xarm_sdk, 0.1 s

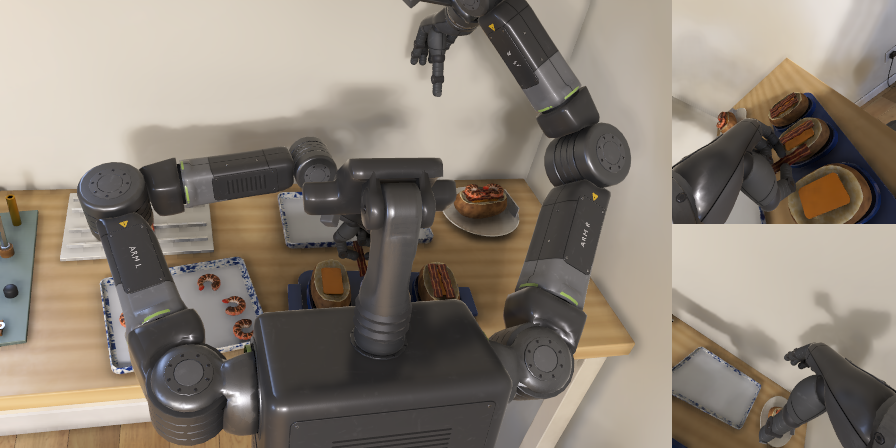R 560 -202 1226, 0 0 -100, 100 0 0, 96, tips 15 -12 123, 21 106 124, 4 106 125, -13 107 122, -28 104 102. L 389 -82 948, 0 0 -100, 5 100 0, 3, tips 18 -33 107, 19 -58 108, 6 -44 65, -10 -42 58, -22 -41 52. Base. Camera -430 213 1732, 74 -22 -63, -19 -98 11
right.set_servo_cartesian([559.6, -202.5, 1226.5, -179.8, 0.0, 90.0])
right.set_gripper_position(850)
right.move_thumb(14.9, -12.0, 123.1)
right.move_index(21.1, 105.6, 124.2)
right.move_middle(3.9, 106.3, 125.3)
right.move_ring(-12.5, 106.7, 121.6)
right.move_little(-28.1, 104.4, 102.2)
left.set_servo_cartesian([389.0, -81.7, 947.6, 179.8, -0.1, 177.1])
left.set_gripper_position(29)
left.move_thumb(18.0, -33.0, 106.6)
left.move_index(18.6, -58.4, 107.9)
left.move_middle(6.1, -44.2, 64.8)
left.move_ring(-9.8, -41.6, 57.8)
left.move_little(-21.8, -41.5, 52.4)
base.move(0.0, 0.0, 0.0)

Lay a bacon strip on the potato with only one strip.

right.set_servo_cartesian([559.7, -202.9, 1226.7, -179.9, 0.0, 90.0])
left.set_servo_cartesian([367.5, -113.4, 932.8, 179.7, 0.2, 174.8])
left.set_gripper_position(0)
left.move_thumb(17.5, -36.3, 105.0)
left.move_index(19.3, -53.9, 105.6)
left.move_middle(6.1, -44.3, 64.8)
left.move_ring(-9.9, -41.1, 58.4)
left.move_little(-21.0, -40.7, 52.9)
base.move(0.1, 0.0, 0.0)
